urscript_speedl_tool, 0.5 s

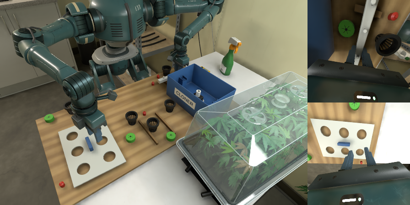R -192 518 392, 0 100 0, 75 0 -66, 34. L 147 636 930, 1 100 2, -55 -1 83, 19. Base. Camera 681, 1 68 73, 100 -1 0

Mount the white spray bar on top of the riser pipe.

speedl(in_tool([0.000, 0.000, 0.000, 0.00, 0.00, 0.00]), a=5) # right
rq_move(177) # right
speedl(in_tool([0.000, -0.010, -0.060, 0.00, 0.00, 0.07]), a=5) # left
rq_move(254) # left
set_base([0.000, 0.000, 0.000])
